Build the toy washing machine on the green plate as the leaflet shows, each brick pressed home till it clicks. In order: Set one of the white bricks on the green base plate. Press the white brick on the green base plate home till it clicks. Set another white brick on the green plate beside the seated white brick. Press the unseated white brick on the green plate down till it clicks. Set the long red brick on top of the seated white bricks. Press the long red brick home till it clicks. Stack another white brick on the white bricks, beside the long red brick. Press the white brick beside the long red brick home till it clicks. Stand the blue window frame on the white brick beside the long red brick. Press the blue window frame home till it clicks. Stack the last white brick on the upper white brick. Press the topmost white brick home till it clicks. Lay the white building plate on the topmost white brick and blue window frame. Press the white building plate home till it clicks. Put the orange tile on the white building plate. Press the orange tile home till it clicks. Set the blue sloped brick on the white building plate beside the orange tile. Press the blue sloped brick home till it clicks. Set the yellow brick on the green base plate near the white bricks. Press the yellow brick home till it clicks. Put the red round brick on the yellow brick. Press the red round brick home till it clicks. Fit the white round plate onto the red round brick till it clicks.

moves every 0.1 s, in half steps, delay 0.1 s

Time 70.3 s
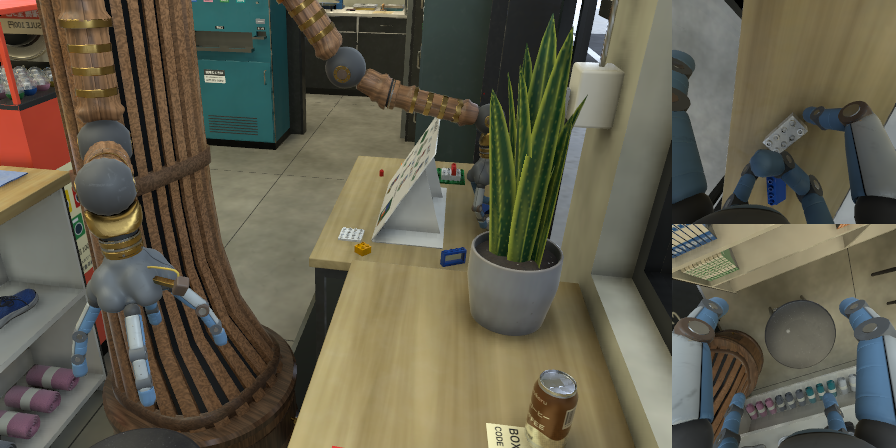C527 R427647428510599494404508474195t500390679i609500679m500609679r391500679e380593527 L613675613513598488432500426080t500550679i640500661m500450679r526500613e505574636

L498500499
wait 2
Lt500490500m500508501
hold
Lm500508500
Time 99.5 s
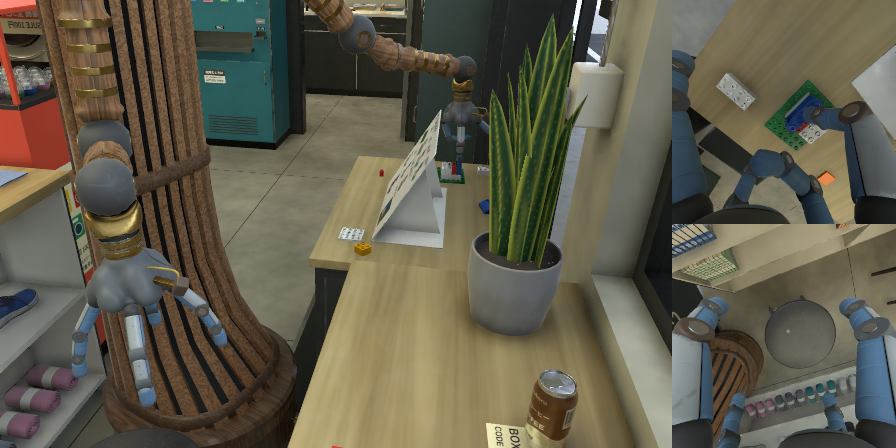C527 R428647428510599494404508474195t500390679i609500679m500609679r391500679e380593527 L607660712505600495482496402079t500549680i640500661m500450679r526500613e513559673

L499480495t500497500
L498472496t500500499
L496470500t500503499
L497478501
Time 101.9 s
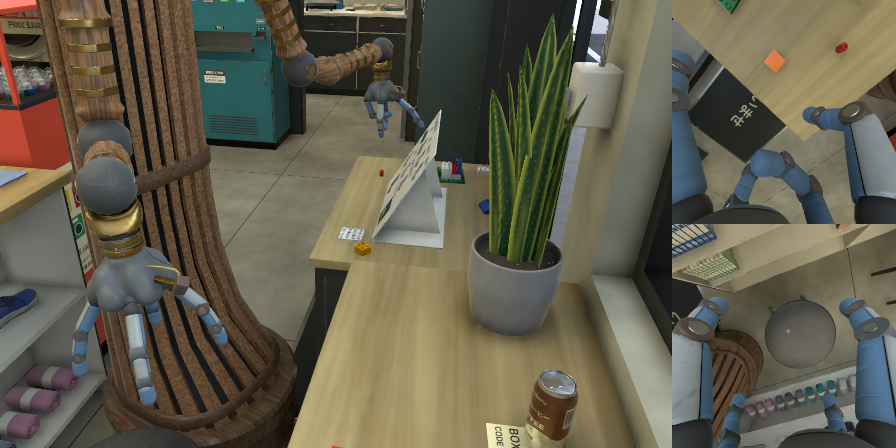C527 R427646428510599494404508474195t500390679i609500679m500609679r391500679e381593527 L542652750505600496482497402080t500550679i640500661m500450679r526500613e471582673

hold
B498503498
B494510495
B490518492
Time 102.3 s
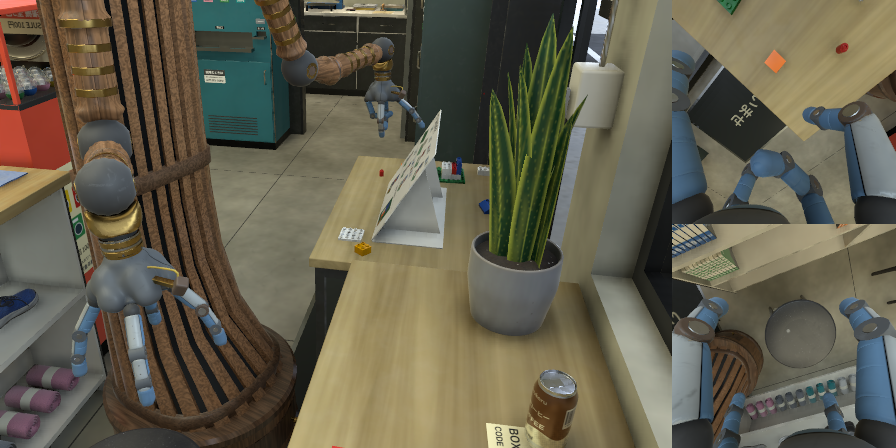C527 R427647429510599494404508475195t500390679i609500679m500609679r391500679e380593527 L543652750505600497482498402080t500550679i640500661m500450679r526500613e472582673

B486525489
B483531486
B480537484
B477543481
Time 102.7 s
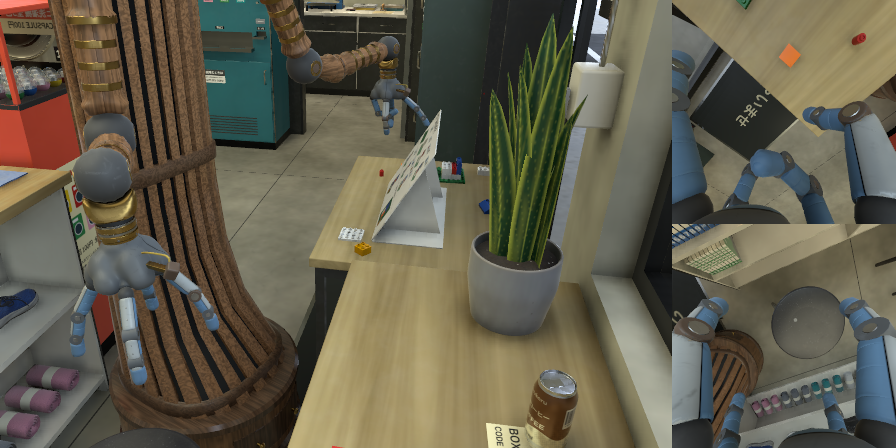C527 R421647441510599494403508478195t500390679i609500679m500609679r391500679e378593540 L549652758505600496478498402080t500550679i640500661m500450679r526500613e475582683

B474547479
B472551477
B470555475
B469558474
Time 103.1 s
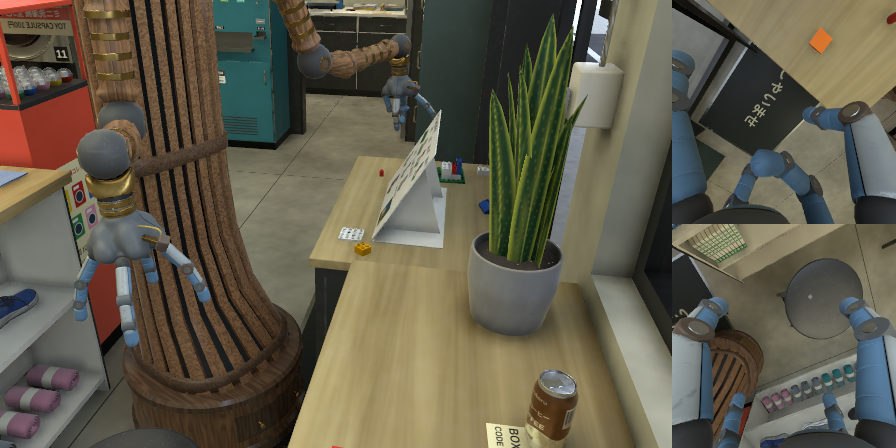C527 R412647465509599493402508485195t500390679i609500679m500609679r391500679e376593565 L561652772505600496472498404080t500550679i640500661m500450679r526500613e481582701

B468559473
B468560473
B467561473
B468560474
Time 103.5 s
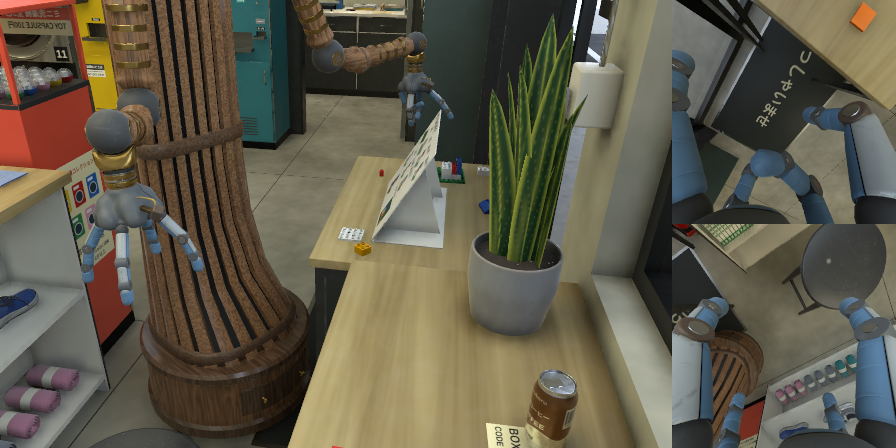C527 R403646494509599492401508493195t500390679i609500679m500609679r391500679e376593596 L578652788504600496464497407080t500550679i640500661m500450679r526500613e492582723

B469558474
B470555475
B472552476
B474548478
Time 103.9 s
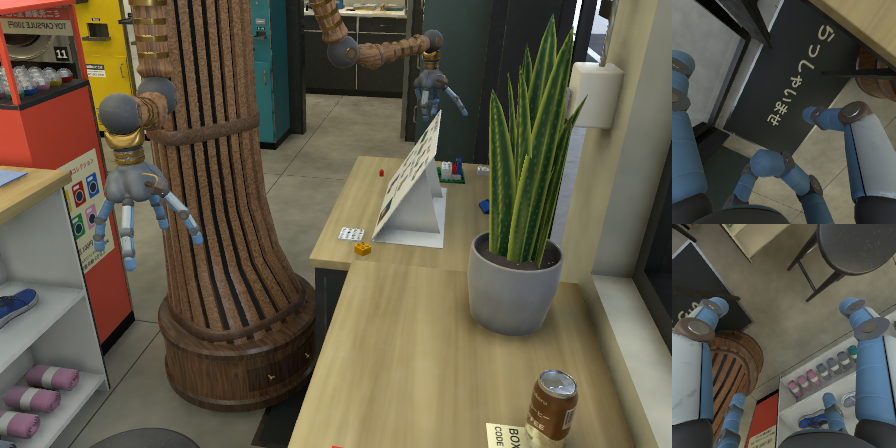C527 R397646523508599491400508501195t500390679i609500679m500609679r391500679e378593627 L594652802504600495456497410080t500550679i640500661m500450679r526500613e504582745

B476543481
B479537484
B483531486
B486525488
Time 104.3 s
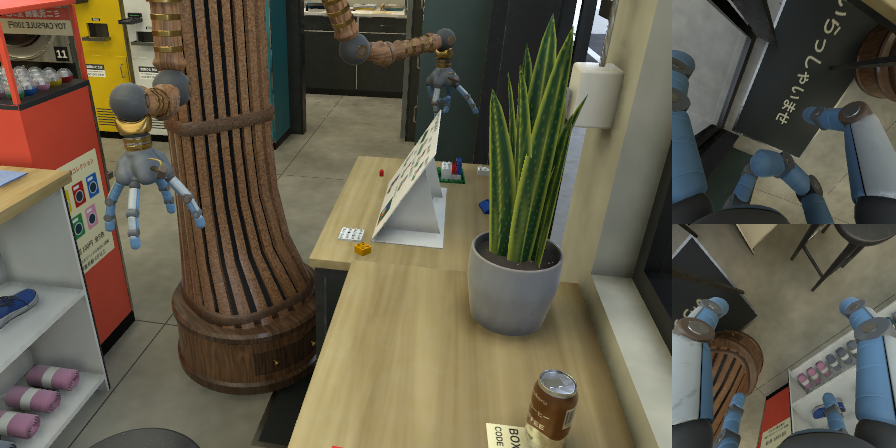C527 R394646544508599491401508507195t500390679i609500679m500609679r391500679e381593651 L607652812503600495451497413080t500550679i640500661m500450679r526500613e514582760

B490518491
B494511495
hold
hold
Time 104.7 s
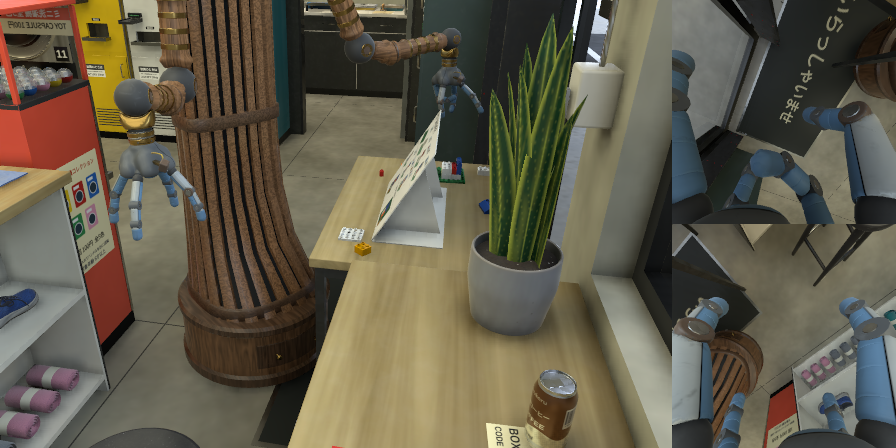C527 R393646552507599491401508509195t500390679i609500679m500609679r391500679e383593661 L612652815503600495449497414080t500550679i640500661m500450679r526500613e519582766

hold
hold
hold
hold
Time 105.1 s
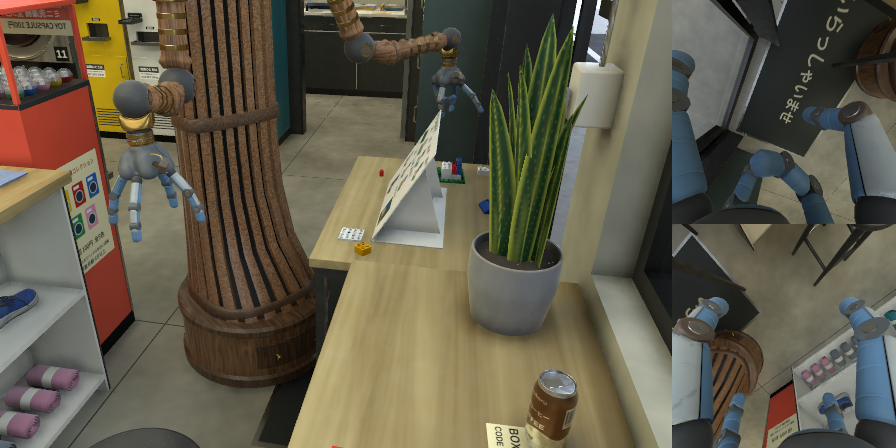C527 R393647552507599491401508509195t500390679i609500679m500609679r391500679e383593661 L612652814503600495449497414080t500550679i640500661m500450679r526500613e519582766

hold
hold
hold
L486492475500504500500
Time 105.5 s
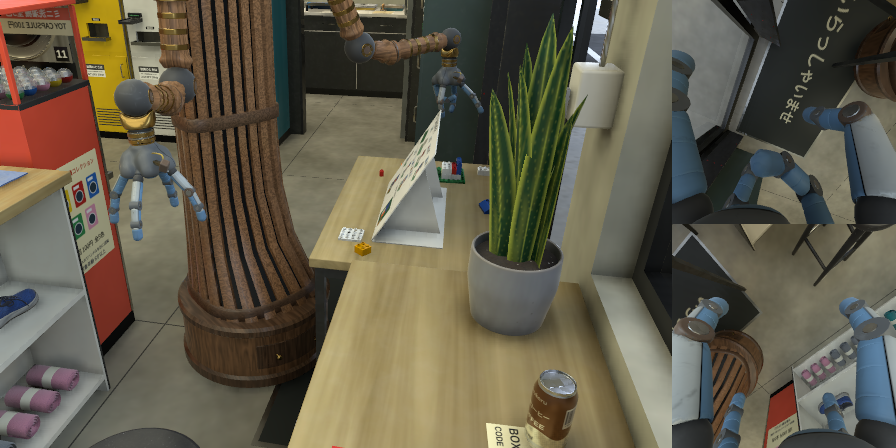C527 R393646552507599491401508509195t500390679i609500679m500609679r391500679e383593661 L612652815503600495449497414080t500550679i640500661m500450679r526500613e519582767

L476488451500510500500
L466490429500516500500
L458494415500524500500
L455496409500528500500
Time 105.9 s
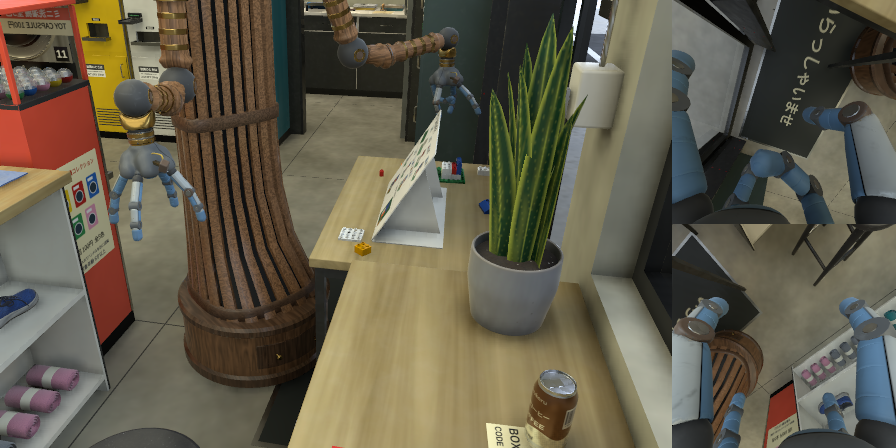C527 R393646552507599491401508509195t500390679i609500679m500609679r391500679e383593661 L607650802503600495441498419080t500550679i640500661m500450679r526500613e513585761

L456498407500528500500
L456498407500526500500
L458500407500526500500
L458500407500528502500
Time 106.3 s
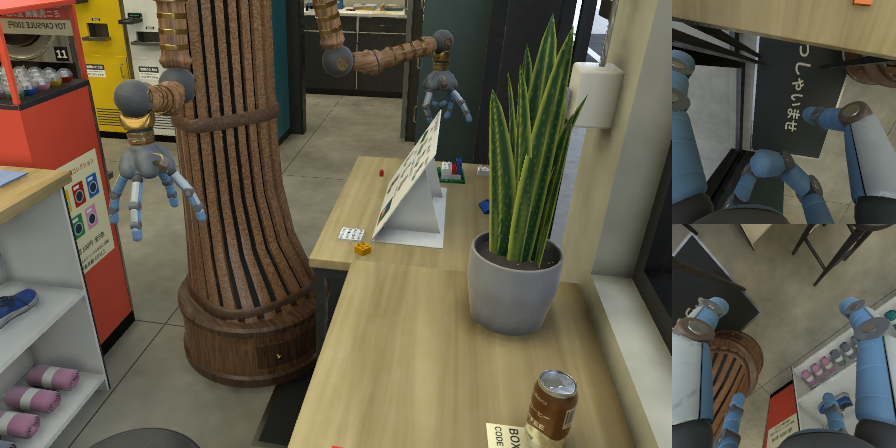C527 R393647552507599491401508509195t500390679i609500679m500609679r391500679e383593661 L597650781503600495426499433080t500550679i640500661m500450679r526500613e500590750

L460500405500528502500
L464498404498526500500
L471500401498526500500
L483500401500528500500
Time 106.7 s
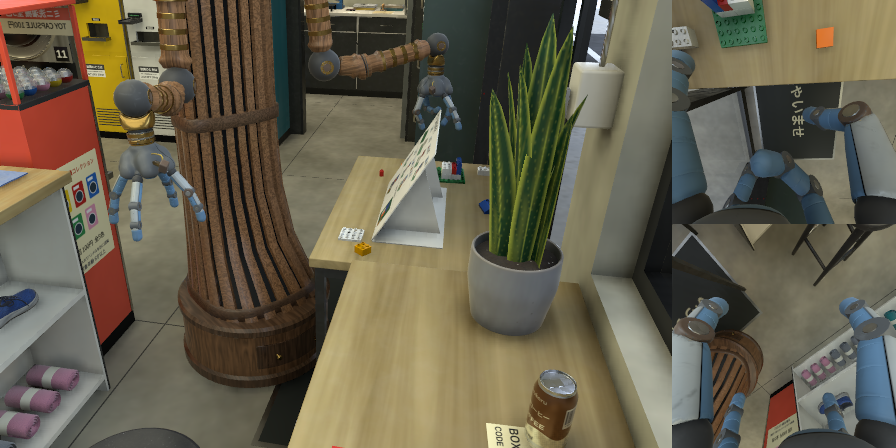C527 R393647552507599491401508509195t500390679i609500679m500609679r391500679e383593661 L589650760502600495413499451080t500550679i640500661m500450679r526500613e488593742

L495500402500528500500
L513500403498526500500
L533498408498526500500
L557498423500528500500
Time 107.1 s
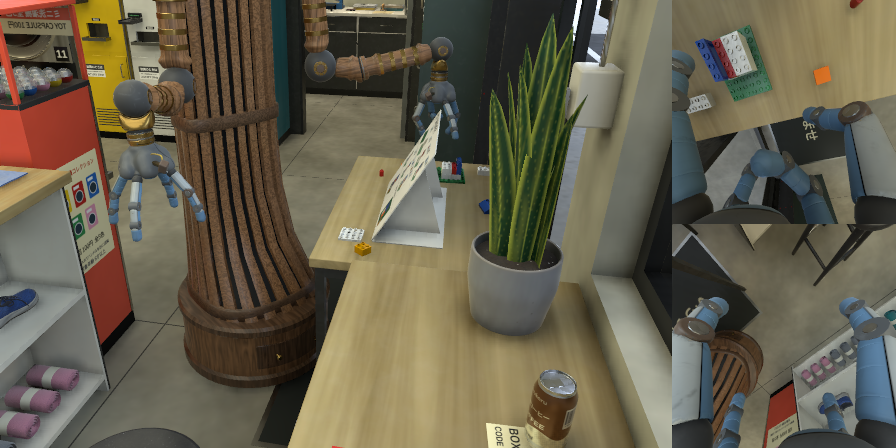C527 R393647552507599491401508509195t500390679i609500679m500609679r391500679e383593661 L590650737501600495405500470080t500550679i640500661m500450679r526500613e485593739

L574500436500528500500
L586498452498526500500e595484523
L592498464496526499500
L595504470498526498500
